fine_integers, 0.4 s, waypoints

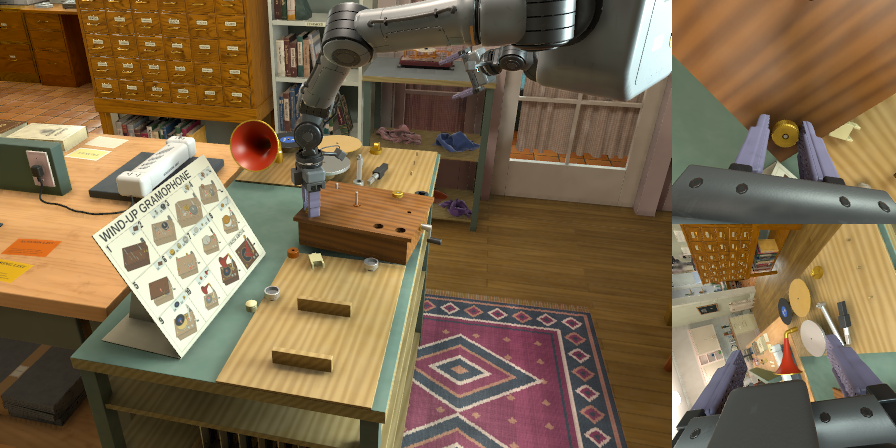R 505 -259 345, 88 -2 -47, -47 -7 -88, 94. L 563 265 105, 0 0 -100, -89 45 0, 34. Base. Camera -389 1195 798, 60 -64 -49, -73 -68 -1
50534,-25850,34509,-16185,15316,-9887,9400,56313,26489,10496,16477,-26720,-25,3428,0,0,0

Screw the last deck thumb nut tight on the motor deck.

50538,-25823,34514,-16183,15315,-9888,9400,56297,26546,10758,17540,-26044,-6,3428,-62,29,7
